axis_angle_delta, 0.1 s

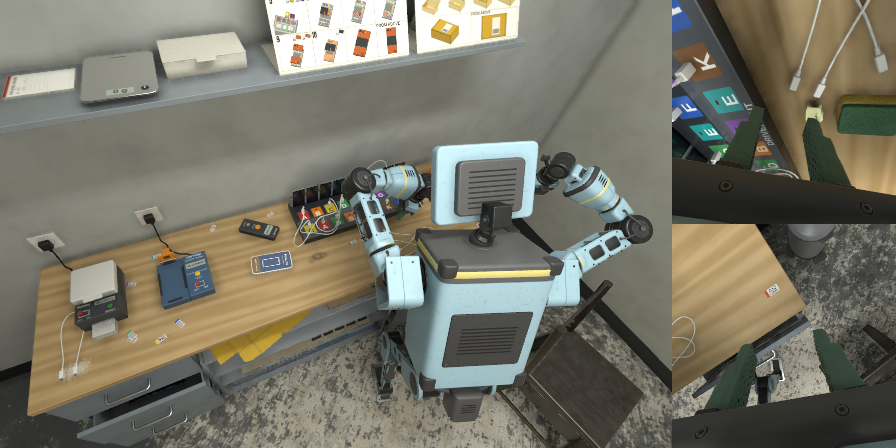R 432 -346 1106, 26 1 -97, -1 -100 -1, 55. L 481 125 938, 11 31 -94, -98 17 -6, 38. Base. Camera -433 529 2036, 61 -9 -78, -7 -100 6

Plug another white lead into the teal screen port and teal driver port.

right position: 0.0 0.0 0.0
left position: -1.8 0.7 -1.3; rotation: 1.00 -0.04 -0.06 9.1; gripper: 4.3
base: 0.0 0.0 0.0
